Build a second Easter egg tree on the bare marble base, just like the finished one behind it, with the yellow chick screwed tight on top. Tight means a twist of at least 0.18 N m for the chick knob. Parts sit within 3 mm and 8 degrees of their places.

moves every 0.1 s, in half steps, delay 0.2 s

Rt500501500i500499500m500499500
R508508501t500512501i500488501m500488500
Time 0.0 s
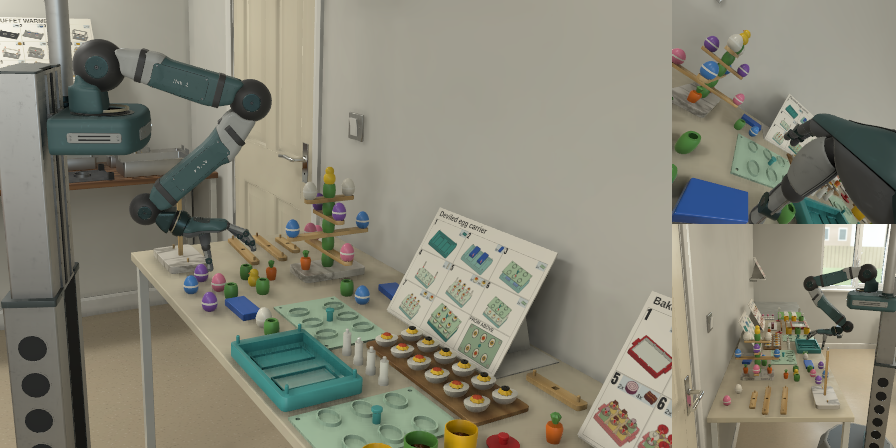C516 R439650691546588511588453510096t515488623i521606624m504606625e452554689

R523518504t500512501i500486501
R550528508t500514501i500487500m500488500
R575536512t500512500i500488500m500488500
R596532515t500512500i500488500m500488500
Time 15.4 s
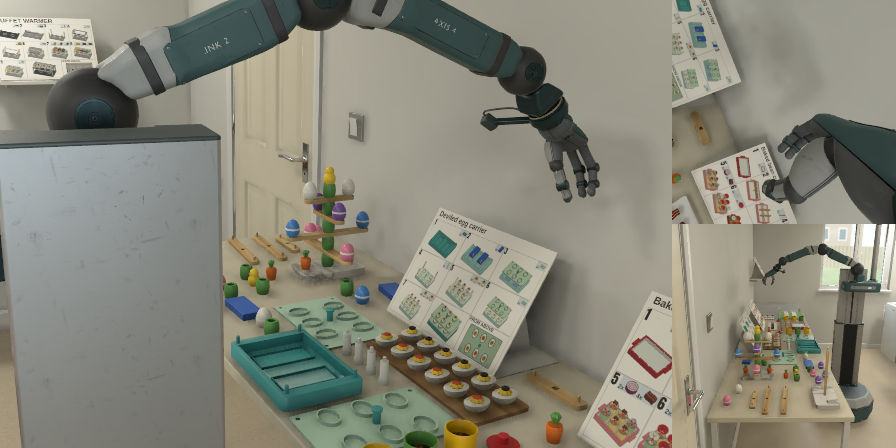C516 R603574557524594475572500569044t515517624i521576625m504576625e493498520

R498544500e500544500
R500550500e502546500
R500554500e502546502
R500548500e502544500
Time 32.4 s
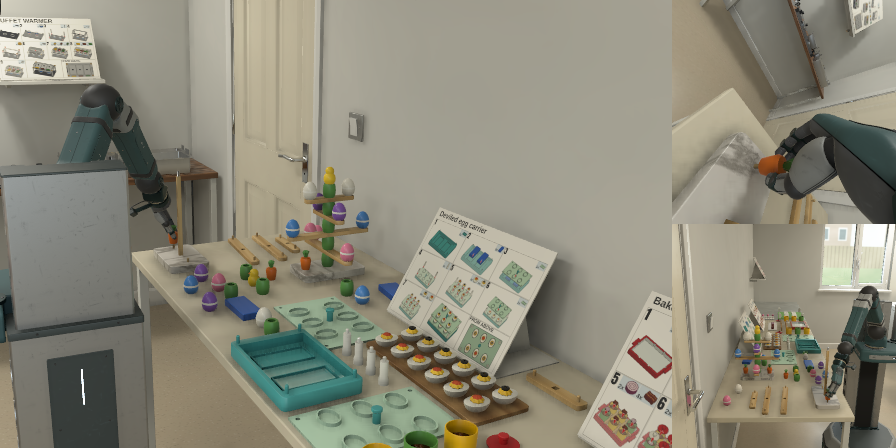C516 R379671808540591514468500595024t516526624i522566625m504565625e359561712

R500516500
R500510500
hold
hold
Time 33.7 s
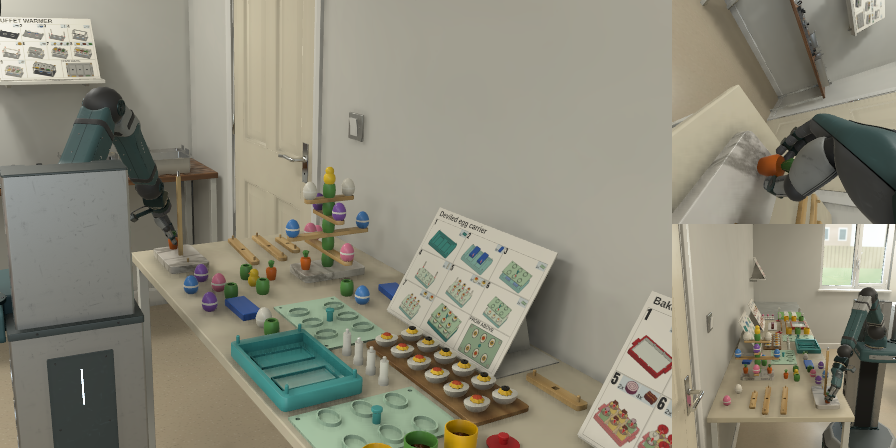C516 R379675808540591514468500595036t515521624i522572626m504571625e359563714

R486444478503502504500
R486450448505508507500
R489464417508514511500
R500480399508518511500
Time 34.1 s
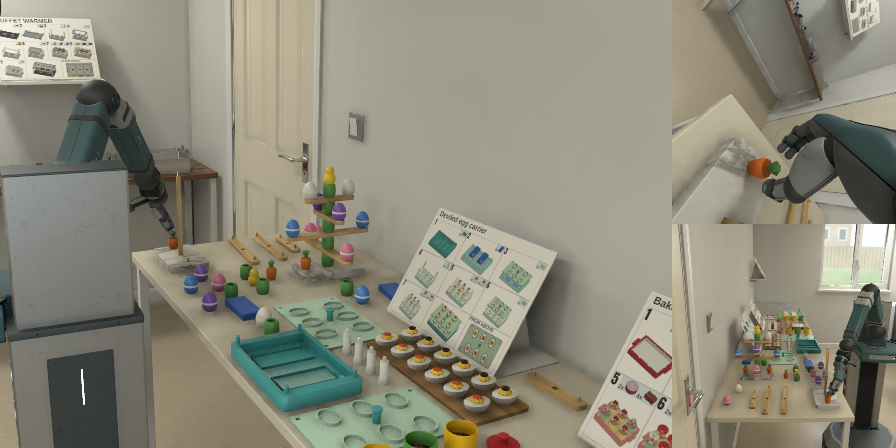C516 R377665805539591515468499595043t515518624i522576626m504576625e358557707

R516496394506520511500
R536508397504522510500
R556512406501526508500
R580512429499528506500
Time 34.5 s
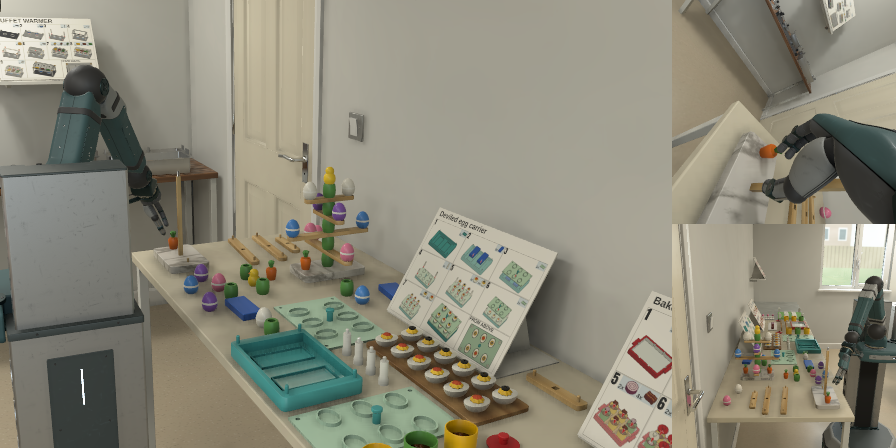C516 R376661786534593516480491597043t515518624i522576626m504576625e356548692

R600512452497530507500
R613512470495532507500
R618510479495530505500
R621508485497530505500
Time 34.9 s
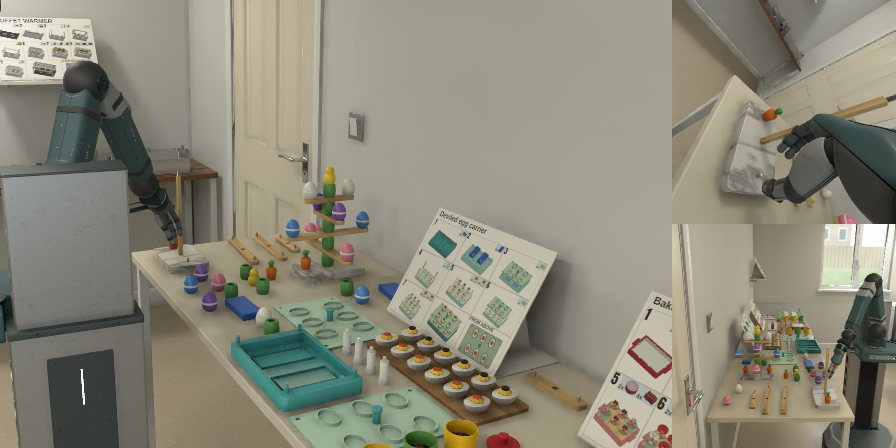C516 R391663770531594510500490599043t515518624i522576626m504576625e360545686

R621508485497530507500
R621508483497530507500
R623510483497528507500
R623510483497528507500
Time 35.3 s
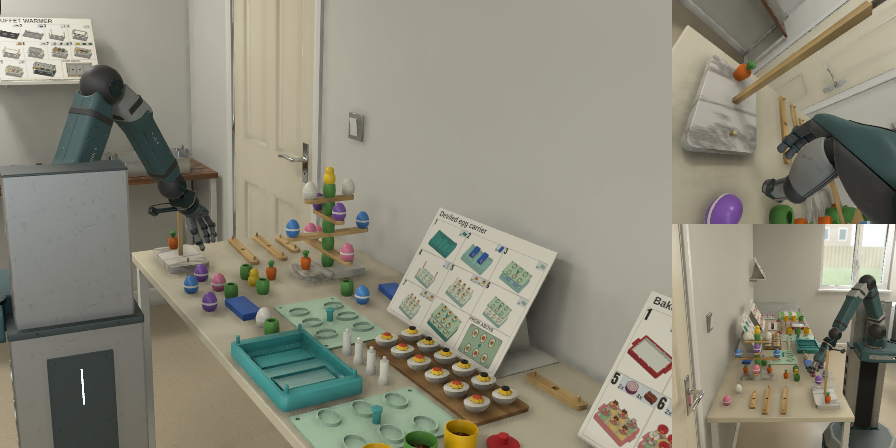C516 R414665766527596501522493597043t515518624i522576626m504576625e368548688

R621510483499528506500
R619510481499526508500
R611510482499524508500
R589510486499520506500
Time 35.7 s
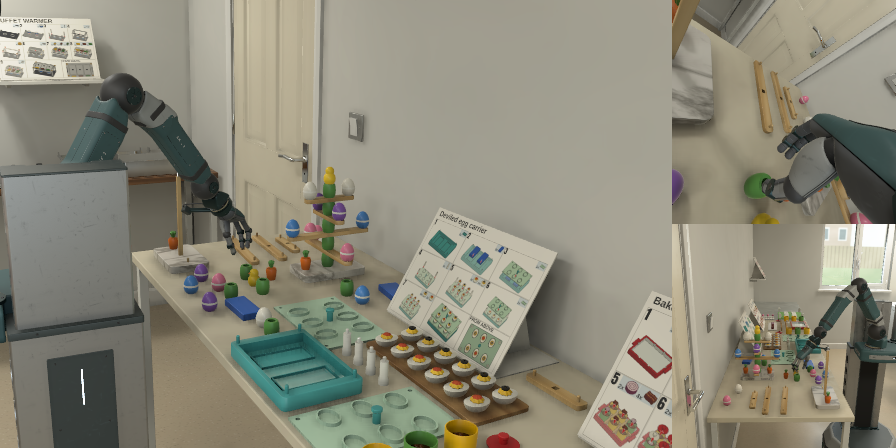C516 R439667763521598494542496591043t515518624i522576626m504576625e379553692

R561508490499512504500
R531504493500506502500
hold
R504500497
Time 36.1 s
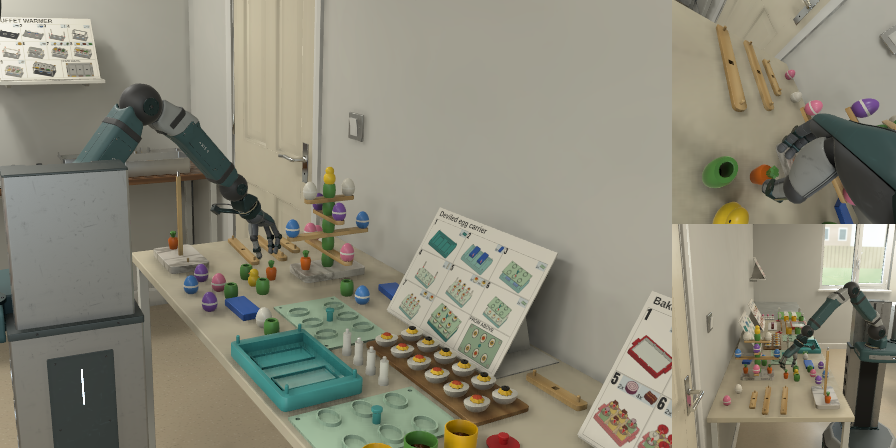C516 R456669761514598490555500584043t515518624i522576626m504576625e388559694

hold
hold
R500500500500500500500
R500508500
R502524500
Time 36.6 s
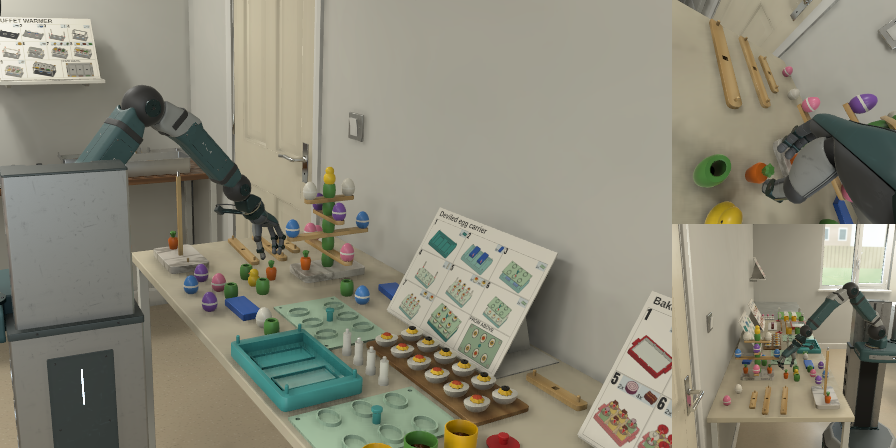C516 R458669760514598490556500583043t515518624i522576626m504576625e389559694

R504538497
R504542497
R502540498t500505500i500494500m500495500
R502534500
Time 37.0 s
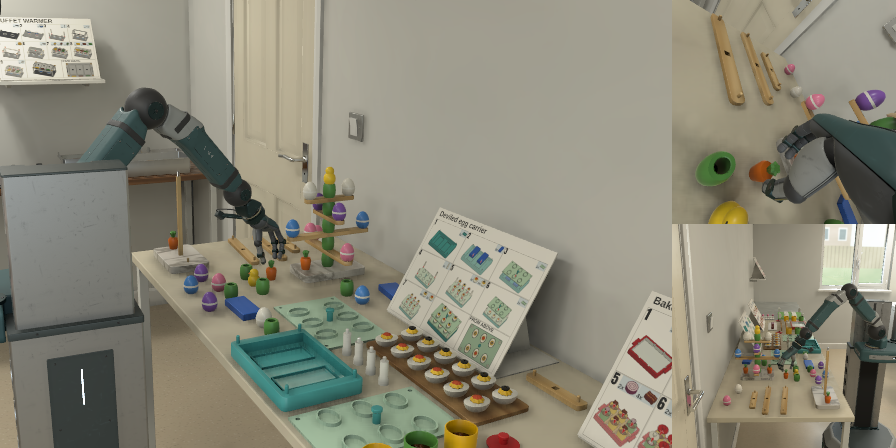C516 R458674760514598490556500583043t515518624i522576626m504576625e391561695

R502522500t500505500i500494500m500495500
Rt500504500i500494500m500495500
R500502498t499504500i500494500m500495500
Rt499504500i500494500m500495500
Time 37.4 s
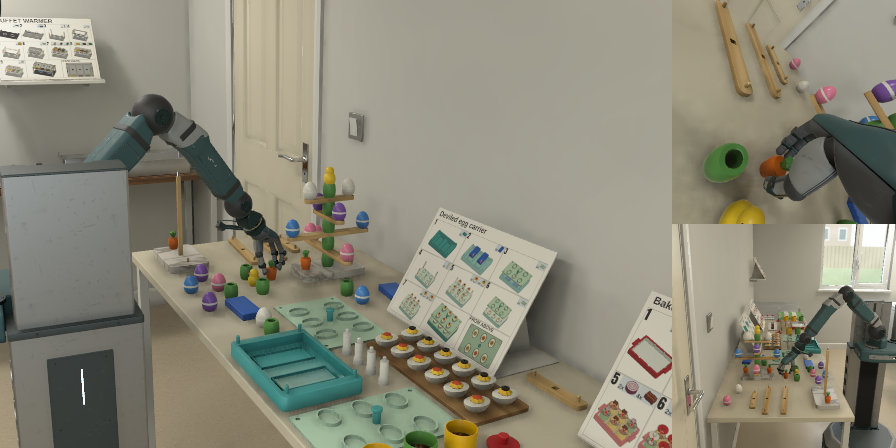C516 R459681760515598490556500583033t516522624i522570626m504572625e393565698

Rt500499500i500499500m500495500
Rm500498500
Rt501506499i499495499
Rt501512498i499492498m500499499
